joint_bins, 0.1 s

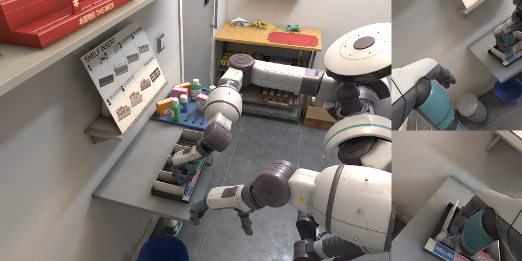R joints 122 7 -97 104 52 -85 98, 661 236 89, 1 2 -100, 100 5 1, 3, tips 21 46 153, 31 69 154, 5 69 154. L joints 77 129 -46 135 101 -42 21, 439 506 262, 0 0 -100, -100 0 0, 119, tips 22 14 152, 30 -130 154, 6 -130 154. Torso joints 393. Base. Camera 342 1014 972, 26 -75 -61, -95 -33 0

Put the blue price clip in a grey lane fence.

127 128 128 128 127 128 128 0 128 128 128 128 128 128 128 128 128 128 128 128 128 128 128 128 255 128 128 128 128 128 128 128 128 128 128 128 128 128
